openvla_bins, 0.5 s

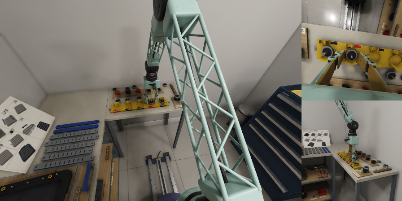R 6 3 1075, 0 74 68, -99 12 -13, 62. Base. Camera 780, 0 -74 -68

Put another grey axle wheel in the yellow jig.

122 106 114 128 128 128 89 128 128 128
